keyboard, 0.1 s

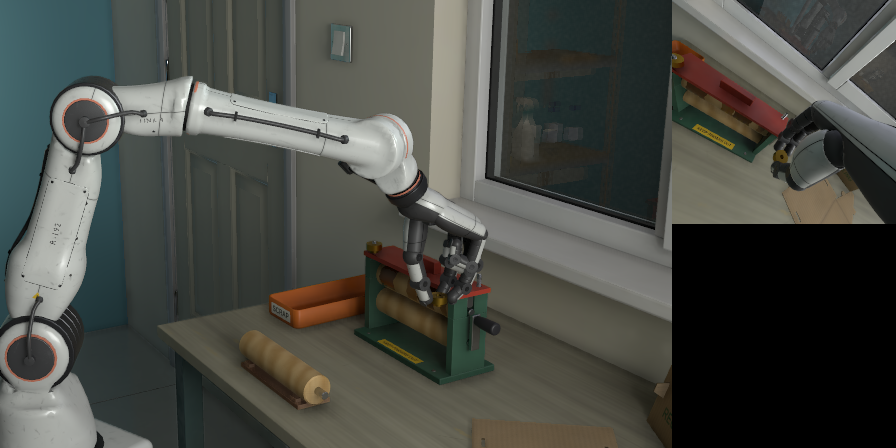R 167 548 1550, 0 100 2, 87 0 50, 19, tips 22 45 176, 33 85 178, 9 87 178, -14 61 80, -31 59 72. Base. Camera 1485, 0 27 96, 100 -1 0

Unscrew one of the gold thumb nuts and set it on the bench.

> a10 f20 s10 e4 x15
